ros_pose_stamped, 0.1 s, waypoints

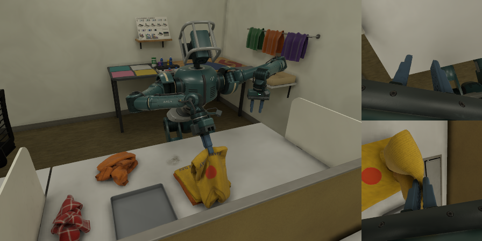R 626 -204 209, 58 8 -81, 80 14 59, 6. L 339 235 189, -1 1 -100, -47 -88 0, 36. Base. Camera 1251 -552 706, -83 30 -46, 34 94 0
right_pose: {position: {x: 0.6259, y: -0.2037, z: 0.2086}, orientation: {x: 0.615, y: 0.725, z: 0.232, w: 0.205}}
right_gripper: {position: 0.0061}
left_pose: {position: {x: 0.3391, y: 0.2350, z: 0.1892}, orientation: {x: -0.970, y: 0.242, z: 0.006, w: 0.003}}
left_gripper: {position: 0.0364}
base: {forward: 0.0000, left: 0.0000, turn_left: 0.000}

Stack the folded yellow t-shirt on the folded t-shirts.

right_pose: {position: {x: 0.6043, y: -0.2069, z: 0.1951}, orientation: {x: 0.614, y: 0.729, z: 0.229, w: 0.198}}
right_gripper: {position: 0.0052}
left_pose: {position: {x: 0.3393, y: 0.2351, z: 0.1887}, orientation: {x: -0.971, y: 0.241, z: 0.007, w: 0.002}}
base: {forward: -0.0007, left: 0.0000, turn_left: 0.000}
